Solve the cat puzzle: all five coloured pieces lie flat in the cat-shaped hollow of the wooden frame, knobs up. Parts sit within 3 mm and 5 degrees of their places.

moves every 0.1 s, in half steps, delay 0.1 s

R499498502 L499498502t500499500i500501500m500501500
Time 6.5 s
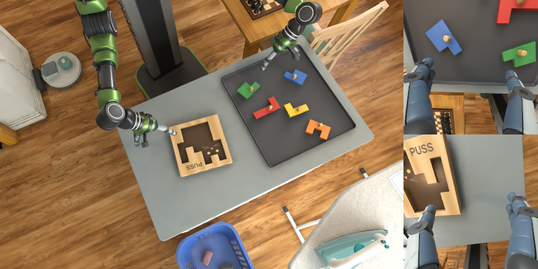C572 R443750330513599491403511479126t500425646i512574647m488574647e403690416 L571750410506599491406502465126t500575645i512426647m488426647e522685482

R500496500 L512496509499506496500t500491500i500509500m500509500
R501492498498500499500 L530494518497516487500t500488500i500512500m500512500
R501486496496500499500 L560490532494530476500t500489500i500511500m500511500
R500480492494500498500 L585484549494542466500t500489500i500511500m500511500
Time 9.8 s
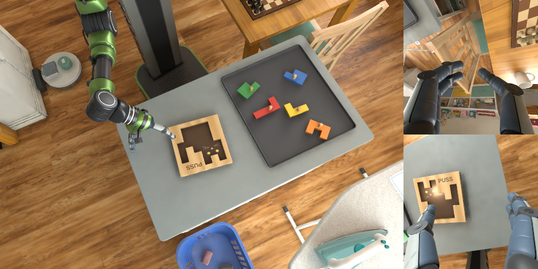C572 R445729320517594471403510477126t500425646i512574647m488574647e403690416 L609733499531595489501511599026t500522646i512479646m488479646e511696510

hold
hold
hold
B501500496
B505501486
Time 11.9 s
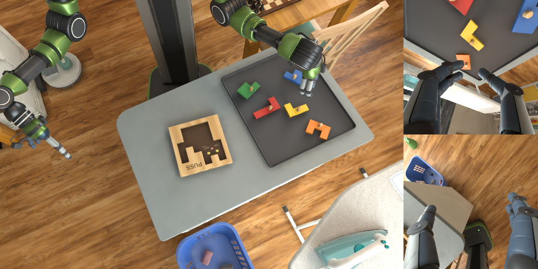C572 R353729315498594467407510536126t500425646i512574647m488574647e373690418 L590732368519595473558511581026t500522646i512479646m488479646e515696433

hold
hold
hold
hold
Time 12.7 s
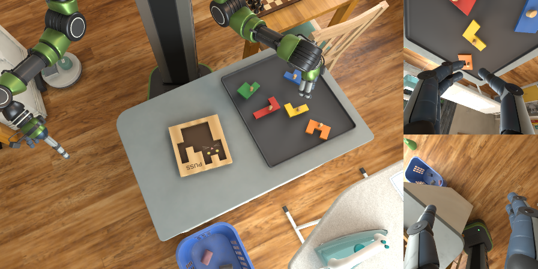C572 R353729315497594467407510536126t500425646i512574647m488574647e373690418 L590732368519595473558511581026t500522646i512479646m488479646e515696433

L501502502506512502500
L504508499514524504500
L509520498523542508500
L509534498528556511500
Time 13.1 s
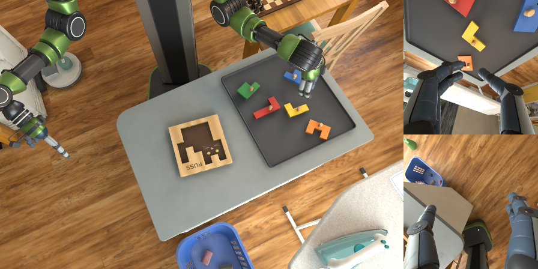C572 R353729315497594467407510536126t500425646i512574647m488574647e373690418 L590733368516596476564509576026t500522646i512479646m488479646e516695432

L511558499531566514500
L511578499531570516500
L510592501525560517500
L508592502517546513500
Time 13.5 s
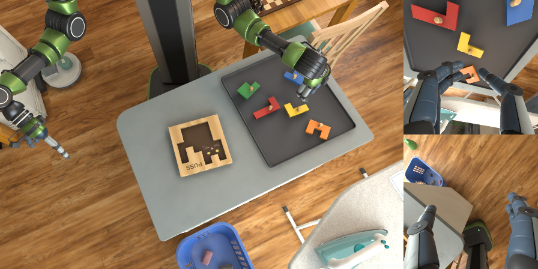C572 R353729315497594467407510536126t500425646i512574647m488574647e373690418 L592743367501600490587504550026t500522646i512479646m488479646e520694429

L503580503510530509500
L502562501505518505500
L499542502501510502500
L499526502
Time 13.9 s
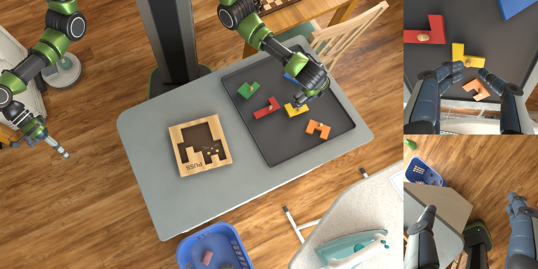C572 R353729315497594467407510536126t500425646i512574647m488574647e373690418 L592756367494600497594507534026t500522646i512479646m488479646e522693427

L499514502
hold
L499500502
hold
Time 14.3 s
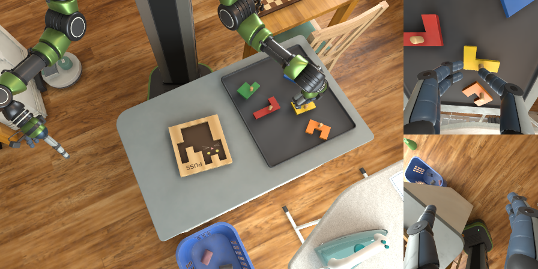C572 R353729315497594467407510536126t500425646i512574647m488574647e373690418 L592759367494600497594507533026t500522646i512479646m488479646e522693427

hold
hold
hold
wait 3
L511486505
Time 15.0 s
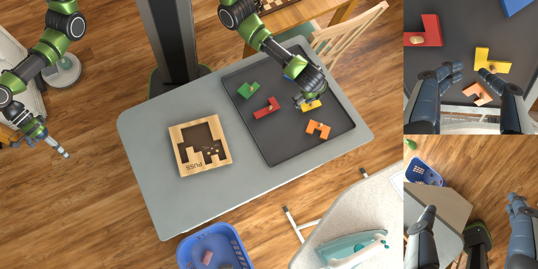C572 R353729315497594467407510536126t500425646i512574647m488574647e373690418 L592759367494600497594507533026t500522646i512479646m488479646e522693427

L527476507
L549472511
L565480513
L564496515
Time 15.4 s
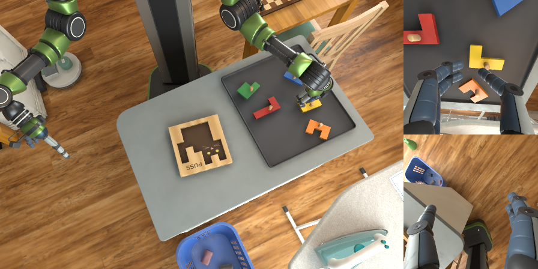C572 R353729315497594467407510536126t500425646i512574647m488574647e373690418 L599755369494600497594507533026t500522646i512479646m488479646e525692426

L551510511
L533514509
L517512505500500500500
L507508504
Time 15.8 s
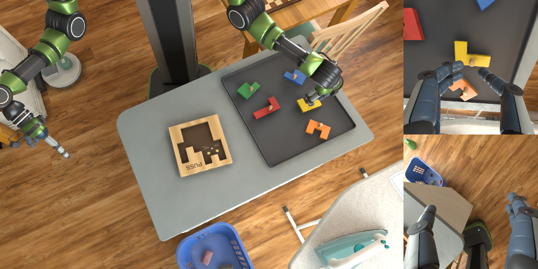C572 R353729315497594467407510536126t500425646i512574647m488574647e373690418 L606757370493600497594507533026t500522646i512479646m488479646e530689424

hold
hold
hold
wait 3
L498514501
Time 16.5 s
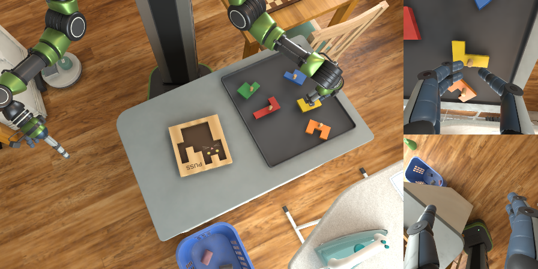C572 R353729315497594467407510536126t500425646i512574647m488574647e373690418 L606758370493600498594507533026t500522646i512479646m488479646e530689424

L499528502
L499538502
L499538502
L499530502
